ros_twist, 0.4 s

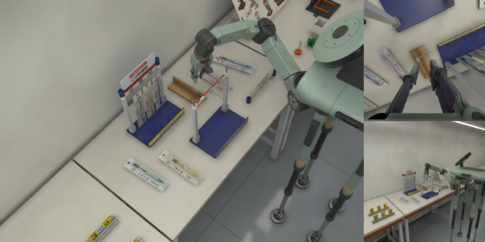R 659 219 203, 16 7 -99, 41 91 13, 26. Base. Camera -109 1137 1611, 39 -40 -83, -77 -63 -6

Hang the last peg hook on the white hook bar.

twist: {linear: {x: 0.029, y: -0.045, z: -0.153}, angular: {x: -0.41, y: -0.38, z: 0.77}}
gripper: {position: 0.026}
cmd_vel: {linear: {x: 0.000, y: 0.000}, angular: {z: 0.000}}
